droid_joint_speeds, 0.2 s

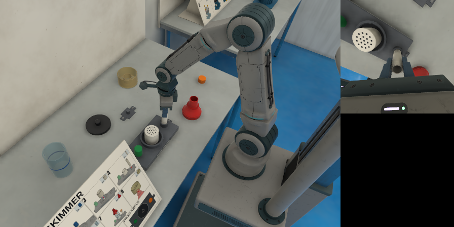R joints 12 15 4 130 -1 35 -35, 423 -53 873, 1 0 -100, 47 -88 0, 24. Torso joints 452. Base. Camera 136 618 1739, 23 -60 -77, -90 -42 6

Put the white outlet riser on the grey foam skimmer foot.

[-0.01, 0.07, 0.00, 0.00, -0.01, -0.06, 0.01, 0.87, 0.000, 0.000, 0.000, 0.00]
